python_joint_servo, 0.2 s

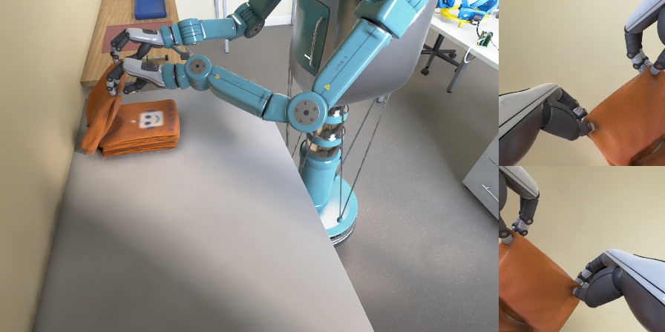R joints 39 11 -40 85 -34 -37 63, 675 -76 212, 75 12 -65, 65 4 76, 1, tips 14 43 122, 21 58 125, 4 59 126. L joints 40 13 -40 85 -29 -33 61, 678 81 212, 75 -15 -65, -65 7 -76, 2, tips 19 -37 125, 21 -55 127, 4 -53 126. Torso joints 349. Base. Camera 525 844 652, -18 -68 -72, -97 25 0
right.servo_j([0.686, 0.193, -0.698, 1.483, -0.588, -0.646, 1.096])
right.gripper.move(0.001)
right.move_thumb(0.014, 0.043, 0.122)
right.move_index(0.021, 0.058, 0.125)
right.move_middle(0.004, 0.059, 0.126)
left.servo_j([0.701, 0.234, -0.701, 1.476, -0.514, -0.582, 1.072])
left.gripper.move(0.002)
left.move_thumb(0.019, -0.037, 0.125)
left.move_index(0.021, -0.055, 0.127)
left.move_middle(0.004, -0.053, 0.126)
torso.move(0.349)
base.move(0.000, 0.000, 0.000)

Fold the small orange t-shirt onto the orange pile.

right.servo_j([0.622, 0.201, -0.689, 1.535, -0.641, -0.639, 1.115])
right.gripper.move(0.000)
right.move_thumb(0.018, 0.065, 0.112)
right.move_index(0.019, 0.041, 0.118)
right.move_middle(0.004, 0.049, 0.121)
left.servo_j([0.642, 0.245, -0.689, 1.526, -0.555, -0.572, 1.084])
left.gripper.move(0.000)
left.move_thumb(0.019, -0.069, 0.111)
left.move_index(0.019, -0.032, 0.116)
left.move_middle(0.005, -0.042, 0.120)
